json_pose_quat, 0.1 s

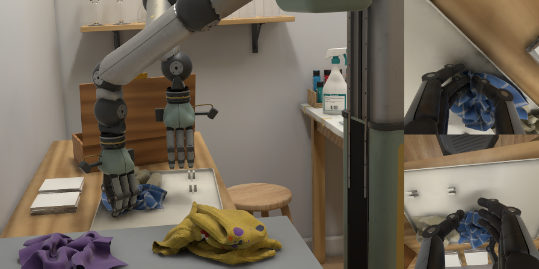R 392 -58 106, 1 0 -100, 18 98 0, 25, tips 0 -22 145, 23 20 147, 0 20 147, -23 20 147. L 562 -3 22, 0 -1 -100, 47 -88 1, 0, tips 0 9 144, 23 -21 147, 0 -9 146, -23 -10 146. Base. Camera 666 1471 511, -21 -95 -22, -97 22 -5
{"right": {"position": [0.392, -0.058, 0.106], "rotation": [0.004, 0.089, 0.996, 0.000], "gripper": 0.025, "thumb": [0.000, -0.022, 0.145], "index": [0.023, 0.020, 0.147], "middle": [0.000, 0.020, 0.147], "ring": [-0.023, 0.020, 0.147]}, "left": {"position": [0.562, -0.003, 0.022], "rotation": [0.004, 0.971, 0.240, 0.001], "gripper": 0.000, "thumb": [0.000, 0.009, 0.144], "index": [0.023, -0.021, 0.147], "middle": [0.000, -0.009, 0.146], "ring": [-0.023, -0.010, 0.146]}, "base": [0.000, 0.000, 0.000]}

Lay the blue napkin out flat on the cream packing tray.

{"right": {"position": [0.392, -0.059, 0.106], "thumb": [0.000, -0.023, 0.145]}, "left": {"position": [0.561, -0.002, 0.024], "rotation": [0.008, 0.971, 0.239, 0.000], "thumb": [0.000, 0.006, 0.143], "index": [0.023, -0.020, 0.147], "middle": [0.000, -0.005, 0.144], "ring": [-0.023, -0.010, 0.147]}}
